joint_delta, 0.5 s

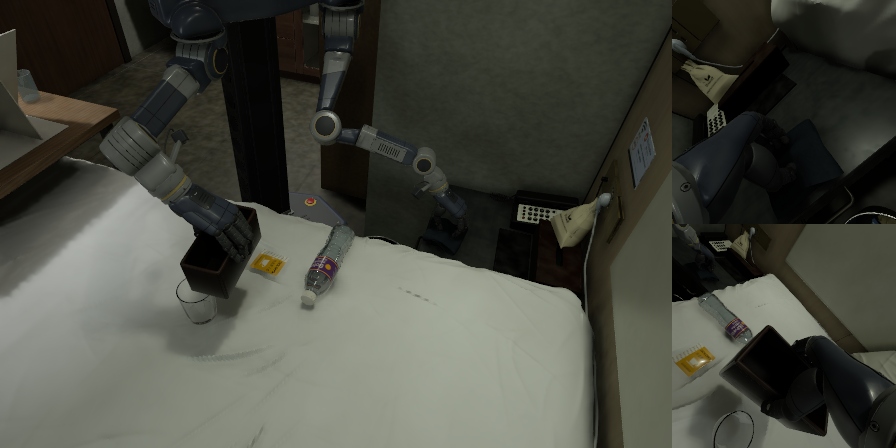R joints 56 77 -47 59 83 -93 -48, 563 -401 872, 0 0 -100, 71 71 0, 72, tips 22 4 124, 20 91 125, 4 90 126, -13 89 122, -28 93 108. L joints -41 40 92 72 -28 -39 -23, 545 294 519, 0 0 -100, -91 -41 0, 32, tips 15 -25 123, 21 -72 124, 4 -73 125, -13 -72 121, -27 -74 109. Torso joints 399. Base. Camera 1172 -577 1481, -60 43 -68, 57 82 1

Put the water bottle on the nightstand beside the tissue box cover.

R500501501500501499501485t497548489i500477499m500485498r501495500l501500500 L465568482647456368481508t499507502i500498501m500499501r500497500l500497500 B500500500
